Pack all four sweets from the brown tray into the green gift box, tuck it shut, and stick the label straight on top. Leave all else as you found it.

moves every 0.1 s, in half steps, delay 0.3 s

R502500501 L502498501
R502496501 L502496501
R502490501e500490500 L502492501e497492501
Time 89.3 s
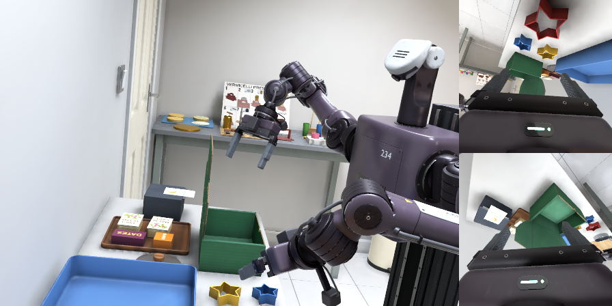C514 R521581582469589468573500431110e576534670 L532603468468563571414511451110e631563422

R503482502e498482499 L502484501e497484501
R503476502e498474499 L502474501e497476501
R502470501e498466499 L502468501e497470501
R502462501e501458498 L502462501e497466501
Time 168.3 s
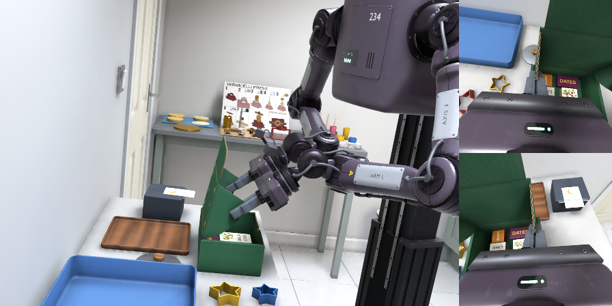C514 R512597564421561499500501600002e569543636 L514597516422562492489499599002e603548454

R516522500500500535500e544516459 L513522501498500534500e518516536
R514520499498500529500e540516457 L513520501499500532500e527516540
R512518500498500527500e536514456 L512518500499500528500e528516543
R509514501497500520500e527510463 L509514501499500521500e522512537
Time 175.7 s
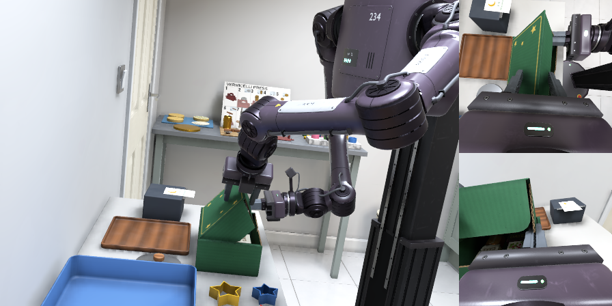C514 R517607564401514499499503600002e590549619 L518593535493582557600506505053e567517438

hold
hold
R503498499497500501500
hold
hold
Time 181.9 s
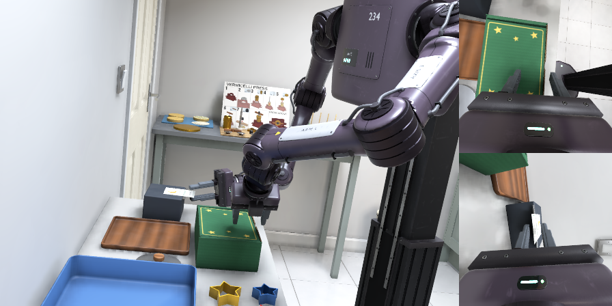C514 R485613596407516467482402500024e572535645 L526607539499582557600495508060e570525443

hold
R503498499500500500476 L503498499502500501460
L503498499502500501460
L503500499500500500460
hold
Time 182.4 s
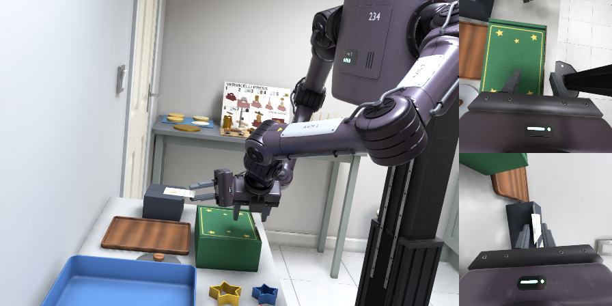C514 R485613596407517467482402500024e572535645 L526606539498582557600496508060e570525442

L501500498500500500460
L503498499500502500469
R503502499500500500500 L503498499
L501500498500500500500
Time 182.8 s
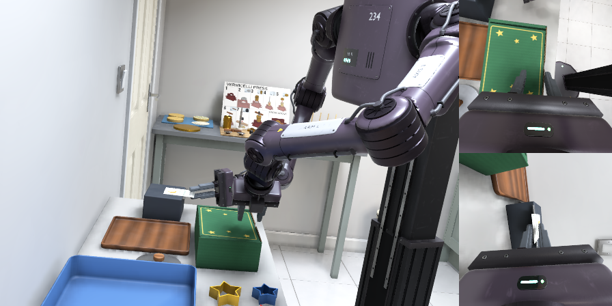C514 R485613596407517467482402500005e572535645 L526606539498582557600496508031e570525442

hold
L503498499
R503498499 L499496497
R503486499 L484492492
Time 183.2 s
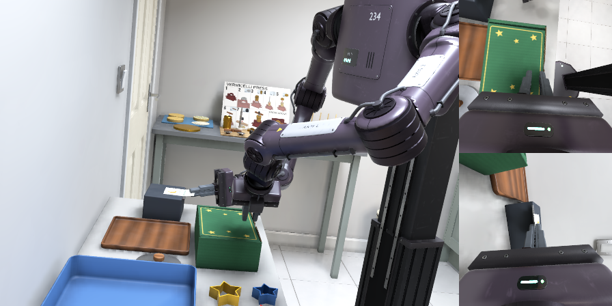C514 R485613596407516467483401500000e572535645 L526606539499582557600496507008e570525442

R501472498 L467488489501500503500
R504458498 L459484487e479482504
R509452494 L458482484501498503500
R522456469500498500500 L457482483
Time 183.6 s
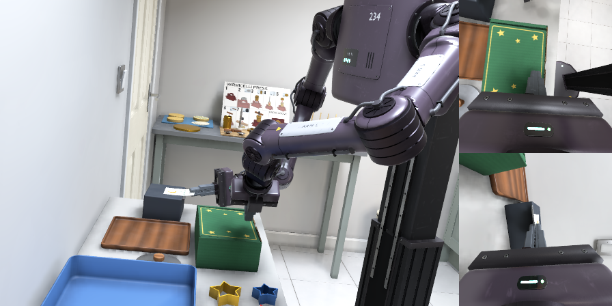C514 R485612596407516467483401500000e572534646 L524605538499582557600496508000e569524442

R541466441501496498500 L458482484498500503500
R553480420499496497500 L460482485
R560492413499496497500 L465486488501500503500
R561494411500494496500 L481492493
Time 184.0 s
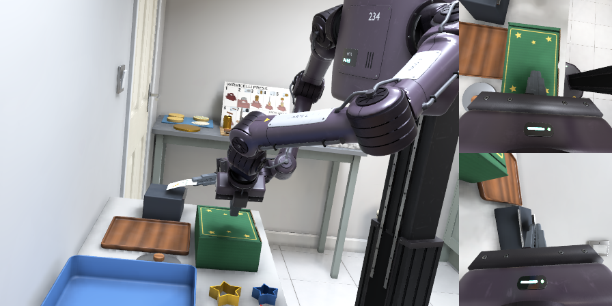C514 R487603593407517466482402500000e571528651 L514602535497582557600498508000e565521443

R561494411500494496500 L497496498
R560496413499494497500 L503498499
R559496412499496497500e517532464
R559496412500496496500
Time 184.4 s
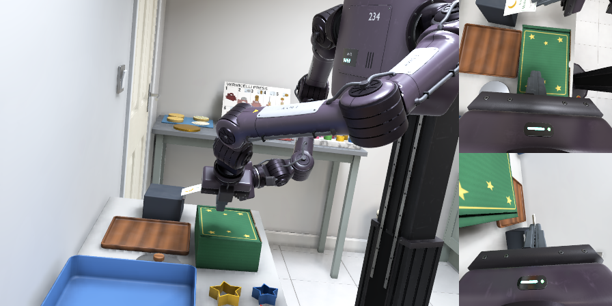C514 R499600575409520463479402499000e575531649 L507599532496582557600500508000e562519444

R557498415500494496500
R544506436
R529512459501496498500
R515508479
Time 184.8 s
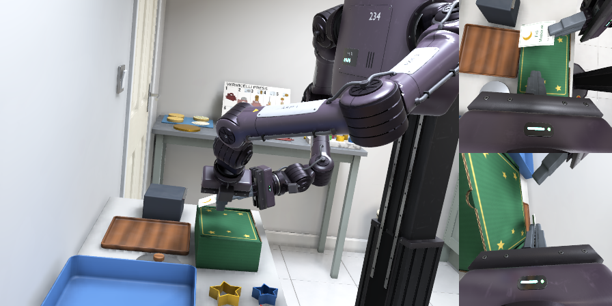C514 R512599555411523460476403498000e580538641 L507599532495582557600500508000e562518444

hold
hold
hold
hold
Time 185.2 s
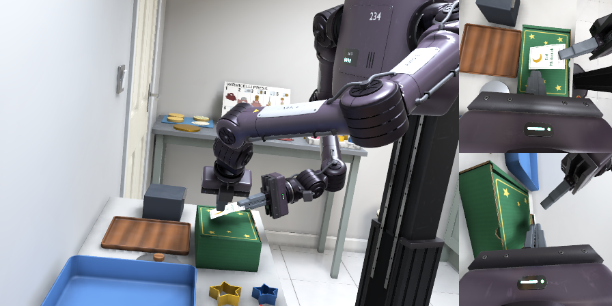C514 R519601545413524458474403497000e584542635 L507599532495582557600500508000e562518444

hold
R503516502500502500500 L499508521
R503532502 L496518542500498500500
R503532502 L495524553
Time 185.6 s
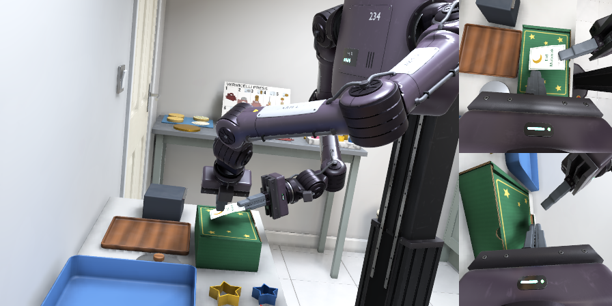C514 R519601545413524458474403497000e584542635 L507599532495582557600500508000e562518444

R504524500 L494524552
R504512500 L496526537
R503502499 L500528519
L500524507
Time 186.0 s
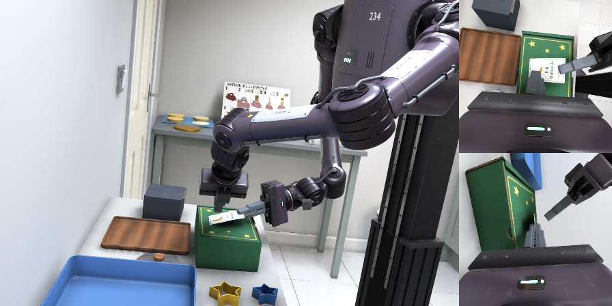C514 R520607545412524459474403498000e585543632 L505603541495582557600500509000e559521451

L501520503
L503518499
L504516500
hold
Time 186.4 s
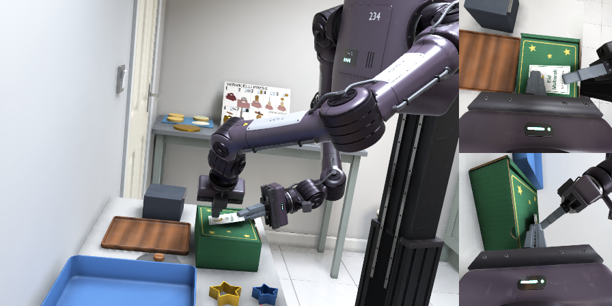C514 R520608545412524459474403498000e585544631 L504609546495582557600500509000e558524457

R503500499 L503508499
hold
hold
R503498499498500499513
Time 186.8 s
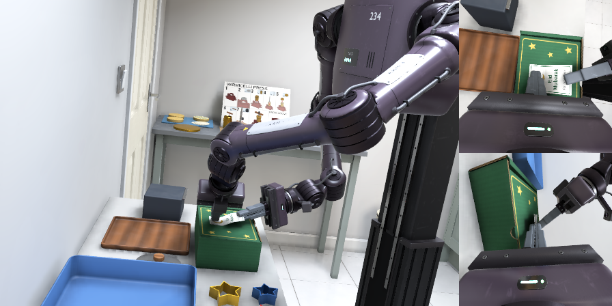C514 R520608545412524459474403497000e585544631 L505611546495582557600500509000e558525458

hold
R503498499499500502500
hold
R504498500
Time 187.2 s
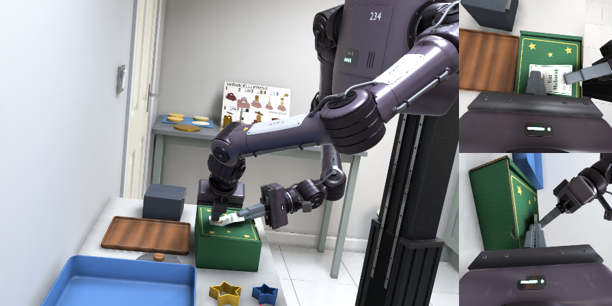C514 R520608545412525459474404498000e585544631 L505611546495582558600500509000e558525458

R513496506
R525494513
R530490516
R532488517 L503506499
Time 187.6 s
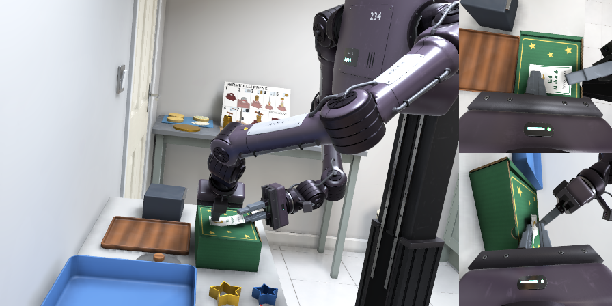C514 R520608545412524459475403498013e585544631 L505611546495582558600500509000e558525458

R535480526 L503496499
R539472533 L509486501
R536474534 L524482503
R529480525 L538488502e511498478
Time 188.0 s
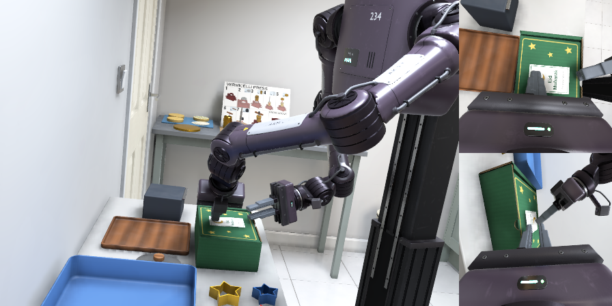C514 R527605549412524459474403498013e588542634 L505611546495582557600500509000e558525458

R519488511 L537502501
R506496501 L523514500
L513518498
L504514498
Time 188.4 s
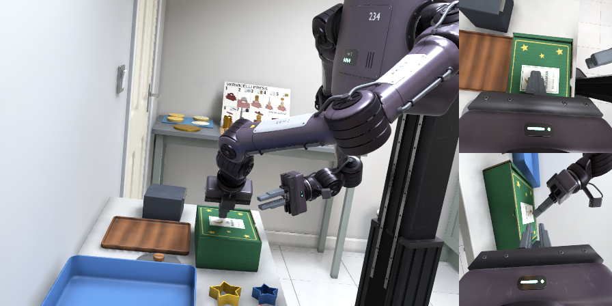C514 R534601556412524458474403498013e590536640 L510609547495582557600500509000e560525455

hold
hold
L503496499
L507486500
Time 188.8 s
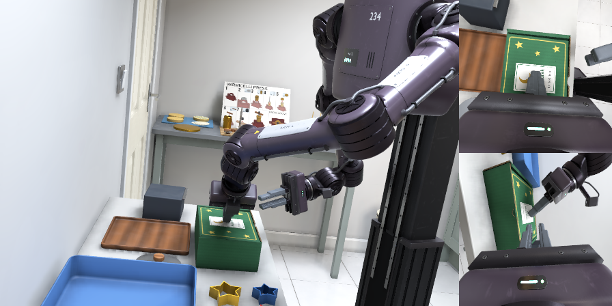C514 R534600556412524459475403498013e590536641 L512611547495582557600500509000e561526454

L524482503
L538490502
R505498499 L537504501
L522512502
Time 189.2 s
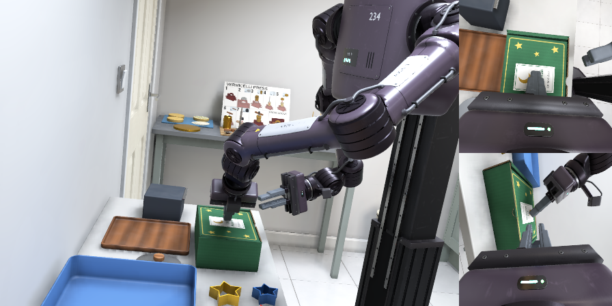C514 R533601556412524459474403498013e590536641 L513609547495582557600500509000e561526453

L512516500
L504514500
hold
hold
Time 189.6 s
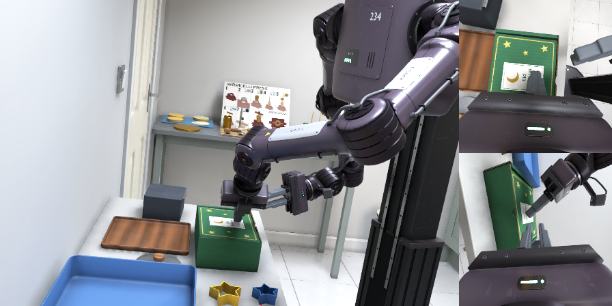C514 R534600556412524459475403498013e590536641 L519611547495582557600500509000e564527451

hold
R500488519500500500540 L501480498500500500540
R498476541500500500540 L502452489500500500540
R497466559500500500540 L503438460499500502540
R497458571500500500540 L509442428500500500540
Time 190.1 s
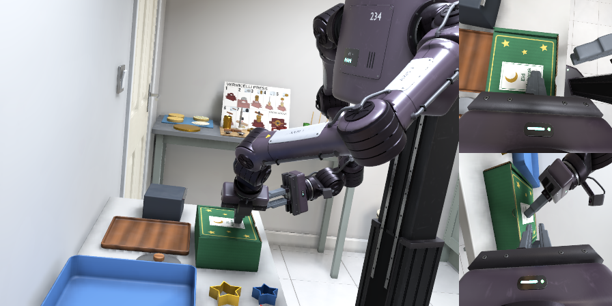C514 R534600556412524459475403498013e590536641 L520611547495582557600500509000e565528451

R498454576500500500540 L510450410500500500540e530456432
R497454578500502500529 L510454403500500500540
R496454575e458440542 L510458403500502500534
R495456570499500502500 L510460407
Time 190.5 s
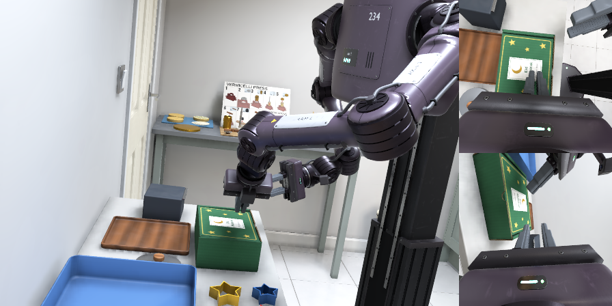C514 R533594568412525458474403498031e586527651 L520600539495582557600500509012e568522442

R496466556 L508466425501500498500
R498476541 L506476448
R501486522 L505486473
R501496505 L504496490
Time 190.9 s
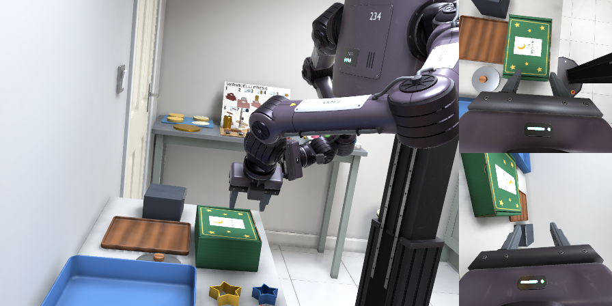C514 R531584585412525459474404498060e577512661 L522590517495582557600501509060e577513428

L503500499
hold
hold
hold
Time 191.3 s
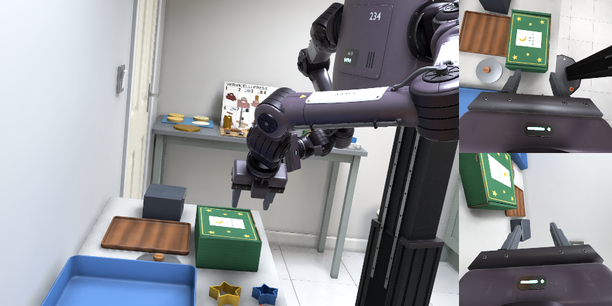C514 R531580591412524459474403499060e574508663 L523587510495582557600500509060e581509424

hold
hold
hold
hold
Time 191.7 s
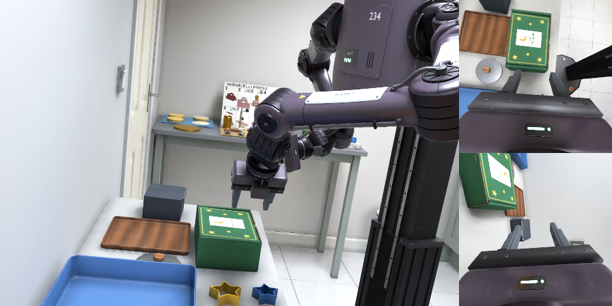C514 R531580591412524459474403499060e574508663 L523587510495582557600500509060e581510425

hold
hold
hold
hold
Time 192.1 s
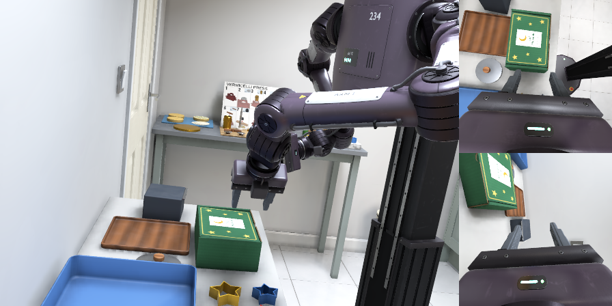C514 R531580591412524459474403499060e574508663 L523587510495582557600500509060e581510425

done
